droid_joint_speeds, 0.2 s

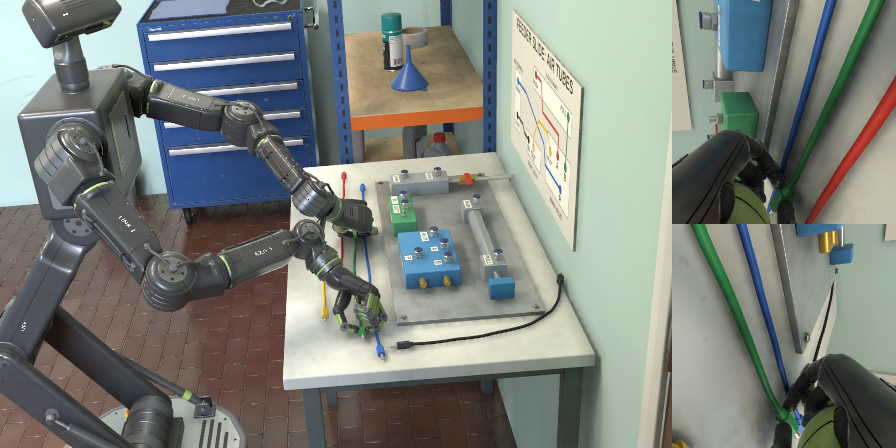R joints 44 37 -54 83 3 -80 23, 579 -365 825, -4 -68 -73, 100 0 -6, 2, tips 18 36 105, 18 61 107, 6 45 62, -10 42 56, -22 42 51. L joints 73 -5 -104 52 36 -87 53, 587 60 824, -5 67 -74, -100 2 9, 2, tips 18 -35 106, 18 -60 106, 6 -45 63, -10 -42 56, -22 -42 51. Torso joints 426. Base. Camera 563 -1787 1802, -1 89 -46, 100 -3 -8

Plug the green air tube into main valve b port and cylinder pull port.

[0.05, -0.11, -0.23, -0.10, -0.39, -0.17, -0.03, 1.00, 0.000, 0.000, 0.000, 0.000, 0.000, 0.000, 0.000, 0.000, 0.000, 0.000, 0.000, 0.000, 0.000, 0.000, 0.000, -0.18, -0.29, 0.03, -0.43, -0.39, -0.19, -0.31, 1.00, 0.000, 0.000, 0.000, 0.000, 0.000, 0.000, 0.000, 0.000, 0.000, 0.000, 0.000, 0.000, 0.000, 0.000, 0.000, -0.007, 0.000, 0.000, 0.00]
